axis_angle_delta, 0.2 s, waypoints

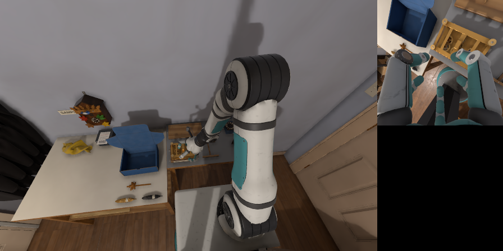R 428 146 1056, 14 45 -88, -44 -77 -46, 80, tips 0 -48 147, 46 -15 147, 28 39 146, -28 39 146, -45 -15 146. Base. Camera 17 179 1829, 62 -7 -78, -11 -99 0

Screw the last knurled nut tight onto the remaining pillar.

position: 0.8 -4.4 1.3; rotation: -0.14 -0.99 -0.05 10.8; gripper: 8.0; thumb: 0.0 0.0 0.0; index: 0.0 0.0 0.0; middle: 0.0 0.0 0.0; ring: 0.0 0.0 0.0; little: 0.0 0.0 0.0
base: 0.0 0.0 0.0
